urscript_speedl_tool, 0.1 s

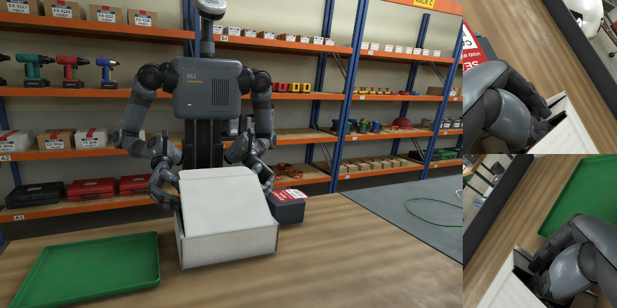R -130 316 612, 81 34 -49, -59 36 -72, 7, tips 18 32 125, 24 54 125, 6 57 126, -13 52 121. L 87 315 681, -36 31 -88, -89 -39 23, 6, tips 18 -33 125, 24 -54 124, 6 -57 126, -13 -52 121. Base. Camera 439, 1 29 96, 100 -4 0

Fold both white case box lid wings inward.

speedl(in_tool([0.035, -0.007, 0.000, -0.01, -0.12, 0.11]), a=5) # right
rq_move(255) # right
set_thumb([0.000, 0.000, 0.000]) # right
set_index([0.000, 0.000, 0.000]) # right
set_middle([0.000, 0.000, 0.000]) # right
set_ring([0.000, 0.000, 0.000]) # right
speedl(in_tool([0.030, 0.008, 0.001, 0.03, -0.14, -0.11]), a=5) # left
rq_move(255) # left
set_thumb([0.000, 0.000, 0.000]) # left
set_index([0.000, 0.000, 0.000]) # left
set_middle([0.000, 0.000, 0.000]) # left
set_ring([0.000, 0.000, 0.000]) # left
set_base([0.000, 0.000, 0.00])
